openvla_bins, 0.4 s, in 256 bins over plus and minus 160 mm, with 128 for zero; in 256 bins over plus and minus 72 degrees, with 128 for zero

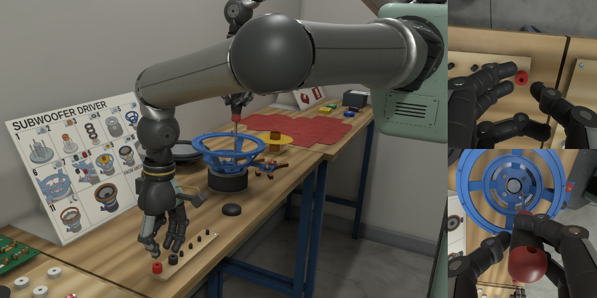R 32 -136 1205, -3 97 26, 98 8 -18, 29, tips 0 -21 145, 23 0 141, 0 26 147, -23 3 143. L -123 189 855, -2 95 31, -48 26 -84, 18, tips 0 18 145, 23 -15 147, 0 -17 146, -23 20 108. Base. Camera 1380, 3 -95 -32

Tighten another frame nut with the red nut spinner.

123 131 118 131 46 101 28 128 128 128 128 128 128 128 128 128 128 128 128 128 128 128 128 128 128 36 128 128 128 128 128 128 128 128 128 128 128 128 128 128 128
